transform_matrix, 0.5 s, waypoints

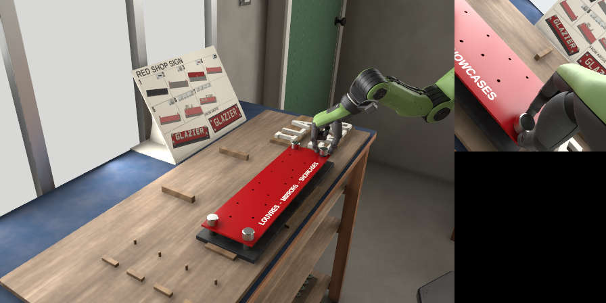R 574 -375 69, 0 0 -100, 74 -68 0, 12, tips 13 27 125, 15 63 126, 6 45 69, -10 42 62. Base. Camera 1312 390 579, -43 -78 -45, -88 48 1
matrix: 0.677 0.736 -0.003 0.574 0.736 -0.677 0.003 -0.375 0.000 -0.004 -1.000 0.069; gripper: 0.012; thumb: 0.013 0.027 0.125; index: 0.015 0.063 0.126; middle: 0.006 0.045 0.069; ring: -0.010 0.042 0.062
base: 0.000 0.000 0.000

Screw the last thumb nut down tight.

matrix: 0.684 0.730 -0.002 0.574 0.730 -0.684 0.000 -0.374 -0.001 -0.001 -1.000 0.070; gripper: 0.005; thumb: -0.001 0.033 0.125; index: 0.031 0.058 0.126; middle: 0.006 0.045 0.068
base: -0.001 0.000 -0.001
